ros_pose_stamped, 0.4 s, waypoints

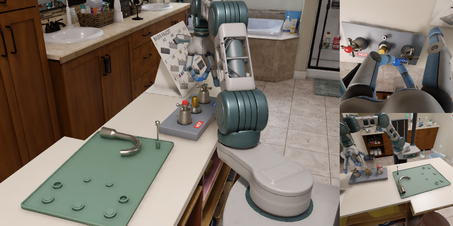R 399 -506 158, 0 1 -100, -65 -76 -1, 16, tips 0 -18 157, 107 0 151, 0 18 157, -107 0 151. Base. Camera 83 696 589, 31 -85 -43, -94 -34 -1
pose: {position: {x: 0.3987, y: -0.5056, z: 0.1585}, orientation: {x: -0.938, y: 0.346, z: 0.003, w: 0.004}}
gripper: {position: 0.0165}
thumb: {thumb_x: 0.0000, thumb_y: -0.0178, thumb_z: 0.1565}
index: {index_x: 0.1070, index_y: 0.0000, index_z: 0.1511}
middle: {middle_x: 0.0000, middle_y: 0.0177, middle_z: 0.1569}
ring: {ring_x: -0.1069, ring_y: 0.0000, ring_z: 0.1508}
base: {forward: 0.0000, left: 0.0000, turn_left: 0.000}

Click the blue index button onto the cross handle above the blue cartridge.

pose: {position: {x: 0.3939, y: -0.5533, z: 0.1477}, orientation: {x: -0.935, y: 0.354, z: -0.001, w: 0.001}}
gripper: {position: 0.0016}
thumb: {thumb_x: 0.0000, thumb_y: -0.0151, thumb_z: 0.1553}
index: {index_x: 0.1074, index_y: 0.0000, index_z: 0.1504}
middle: {middle_x: 0.0000, middle_y: 0.0137, middle_z: 0.1553}
ring: {ring_x: -0.1066, ring_y: 0.0000, ring_z: 0.1510}
base: {forward: 0.0001, left: 0.0000, turn_left: 0.000}
